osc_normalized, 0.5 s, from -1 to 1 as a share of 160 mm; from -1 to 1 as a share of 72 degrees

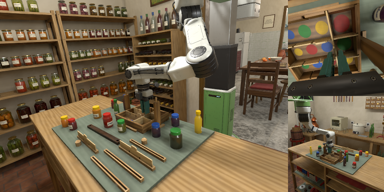R 585 -122 88, 0 0 -100, 1 100 0, 15. Base. Camera 1138 503 430, -63 -72 -29, -73 68 -9

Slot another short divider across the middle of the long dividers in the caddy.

[0.449, 0.334, 0.245, -0.001, -0.001, -0.328, 0.57, 0.000, 0.000, 0.000]
